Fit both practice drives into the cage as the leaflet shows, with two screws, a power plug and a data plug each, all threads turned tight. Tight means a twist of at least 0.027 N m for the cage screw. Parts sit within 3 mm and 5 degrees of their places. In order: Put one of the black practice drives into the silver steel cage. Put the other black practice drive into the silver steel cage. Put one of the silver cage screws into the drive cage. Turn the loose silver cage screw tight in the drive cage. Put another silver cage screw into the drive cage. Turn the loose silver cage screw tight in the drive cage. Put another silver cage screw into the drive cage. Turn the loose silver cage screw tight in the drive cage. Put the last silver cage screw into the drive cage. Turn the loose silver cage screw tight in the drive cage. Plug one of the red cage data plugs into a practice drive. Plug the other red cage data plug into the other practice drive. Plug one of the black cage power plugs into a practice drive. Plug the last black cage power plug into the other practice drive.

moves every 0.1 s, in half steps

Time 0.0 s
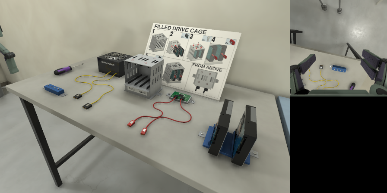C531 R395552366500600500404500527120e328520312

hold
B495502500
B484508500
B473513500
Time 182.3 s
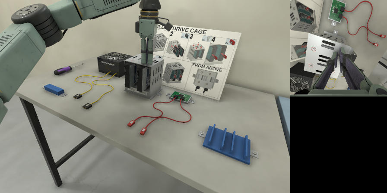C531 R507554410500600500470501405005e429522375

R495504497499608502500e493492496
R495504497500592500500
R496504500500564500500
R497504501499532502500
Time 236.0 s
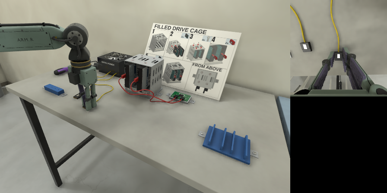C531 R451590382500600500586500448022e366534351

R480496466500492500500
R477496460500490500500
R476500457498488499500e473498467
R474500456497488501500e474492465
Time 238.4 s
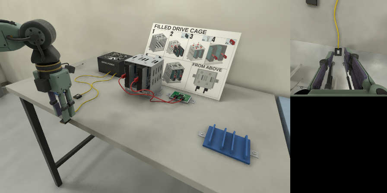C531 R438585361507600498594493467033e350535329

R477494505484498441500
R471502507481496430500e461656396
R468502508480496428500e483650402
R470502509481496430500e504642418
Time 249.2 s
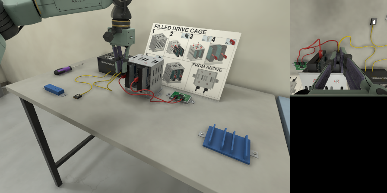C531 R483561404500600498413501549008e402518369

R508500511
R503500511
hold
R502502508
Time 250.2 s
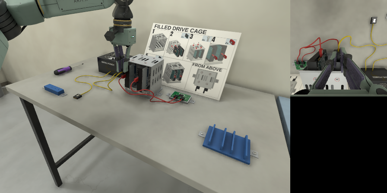C531 R484561405499600498413501549008e403517369

hold
hold
R498498499
R500498500
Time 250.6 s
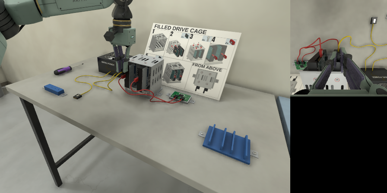C531 R484561404500600498413501549008e403517369

R501500503
R502500505
R502500505
hold
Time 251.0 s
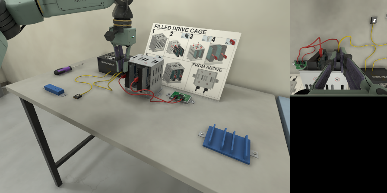C531 R484561405500600498413501549008e403517369

R501500503
hold
R501500503500498500509
hold
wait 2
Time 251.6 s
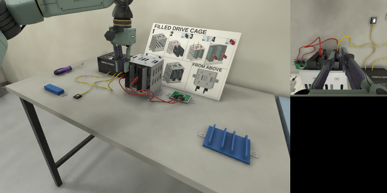C531 R484561405499600498413501548018e404517369

hold
hold
R502486501500500500523
R500472500500504500500
R492462493501520498500
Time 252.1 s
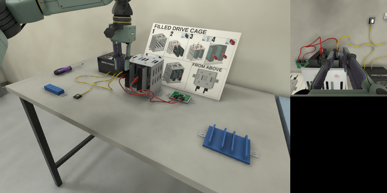C531 R484558405499600498414501551028e404516369

R481460480499542497500e484490491
R465470467498566499500e467502489
R456480460500586500500e457514490
R450490459500598500500e452528492
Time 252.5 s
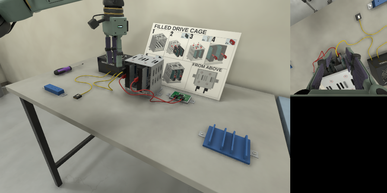C531 R476552398500600499449501586040e398517367

R449492460498600499500e452522487
R449498468498598499500e452510480
R452504476498596499500e454508479
R449514485500598500500e453508477
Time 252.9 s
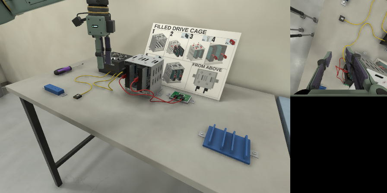C531 R466552392500600499518501598040e388520363

R448520494500598500500e455506473
R450526504500596500500e458506472
R449532511498598499500e458508472
R448536515498596499500e460510473
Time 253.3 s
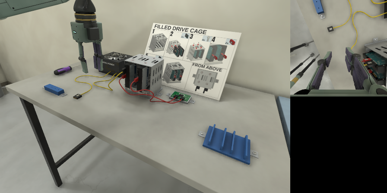C531 R455558393499600499577501564040e378522357

R447538517500598500500e461518476
R447538517500598500500e463512473
R446540519500600500500e463520475
R447538517501598498500e466518475
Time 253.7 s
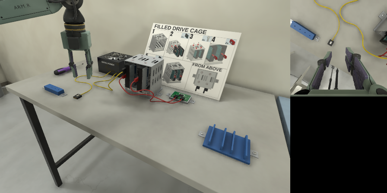C531 R444566397499600499600501499040e370525352

R450540516501594498500e469524478
R460540515500576500500e474532486
R471544511500556500500e482538495
R485542506500530500500
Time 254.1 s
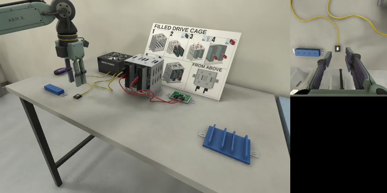C531 R437575400500600499588500452040e365532349

R495532502
R498518499500502500500
hold
hold
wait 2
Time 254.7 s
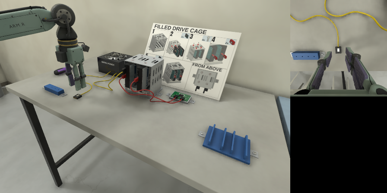C531 R436578399500600499587500450040e364535349

R502506501500498500494
R500516500
R500530500500496500500
R499540502500494500500e493512496
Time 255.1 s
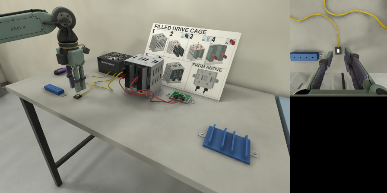C531 R436581400500600499588500452034e363537349

R499544502500494500500e495512497
R500540500e497518501
R500530500e497518501
R500520500
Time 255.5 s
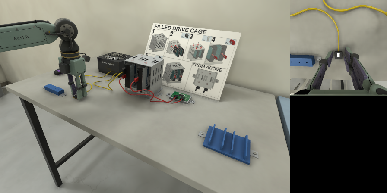C531 R436589400500600499589500454034e363540349

hold
hold
R500502500500498500484
hold
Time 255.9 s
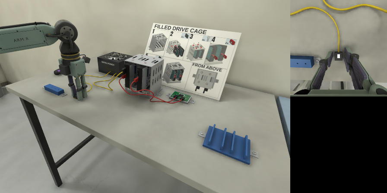C531 R436590400500600500589500455032e362540349

R500502500500500500500
hold
hold
hold
R501502498
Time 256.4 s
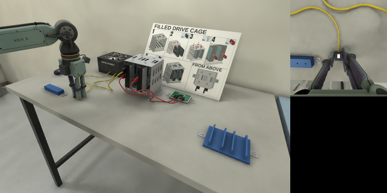C531 R436590400500600500589500454023e362540349

R499498493
R495494484500498500500
R489494471500496500500
R485496457500494500500
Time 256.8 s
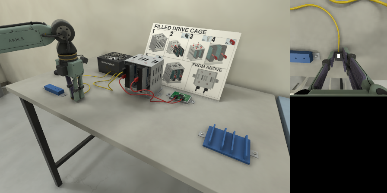C531 R435589395500600500590500456022e361540347

R482498449500494500500e475498466
R482500449497494501500e473492462
R483500447497494501500
R483500447498494499500
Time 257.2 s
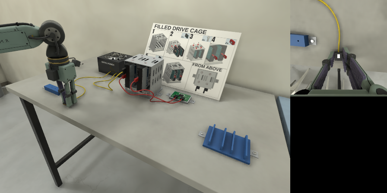C531 R431589385500600500592500460022e355539339

R483500447500494500500
R482502449500494500500
R484502450497494501500e478496461
R483500452497494501500
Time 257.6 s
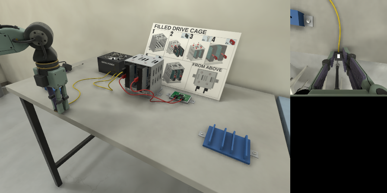C531 R428589374500600500593500464022e350540331

R485500460500494500500
R491500467500496500500
R495500484
R498500495
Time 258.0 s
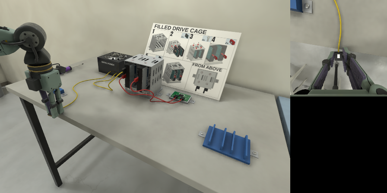C531 R426589369500600500594500466022e348541325

hold
hold
R500500500500500500510
hold
hold
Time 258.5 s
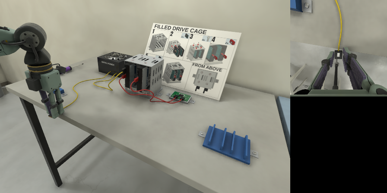C531 R426589368500600500594500466028e348541325

hold
R500498500
R500488500
R499478502499500497500
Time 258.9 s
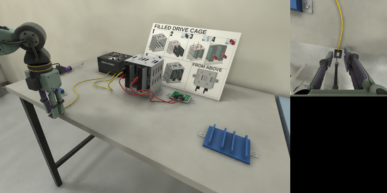C531 R426589368500600500594500466033e348540325

R494476503495500484500
R486480504492498468500e476546453
R479488505487496449500e470584431
R474496506483496436500e477614426
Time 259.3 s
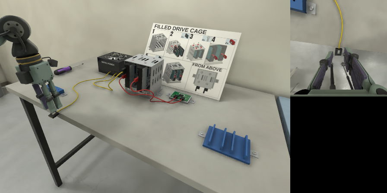C531 R423584369520598495592479468033e344549317

R470502509480496428500e490634431
R470502509480496428500e503628440
R471504507480496428500e515620451
R473504508484496434500e523606462
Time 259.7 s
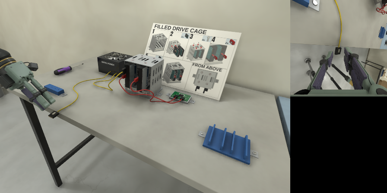C531 R417584371566573484569432477033e344575304

R481508506486496447500e525586475
R492514502491498463500e520560484
R505518498494500481500
R510518499
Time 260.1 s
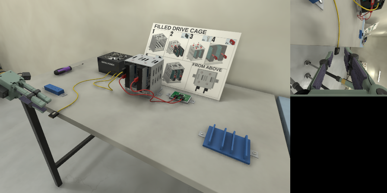C531 R415587371585549481546413484033e348589300

R508510498
R503504499
hold
hold
hold
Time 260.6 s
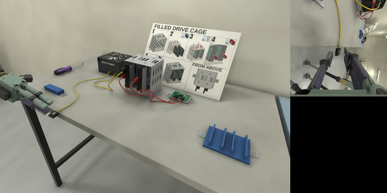C531 R416588371585549480546413484033e349591300

R504502500499506502493
R510506503499512502500
R516510504499520502500
R520512504497524501500
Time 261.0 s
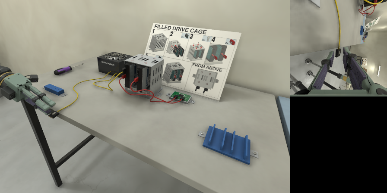C531 R418590372582549471545413480026e349590305

R521514500497516501500e505494532
R521512495499506502500e501498510
R515510494
R510508494
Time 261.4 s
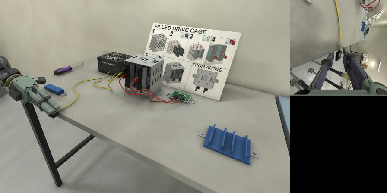C531 R422592371580550467545413478026e350590309

R505504498500500500500
hold
hold
hold
R500500500500500500481
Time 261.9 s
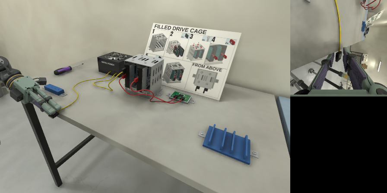C531 R422592371580550467545413478026e350590309

hold
hold
hold
hold
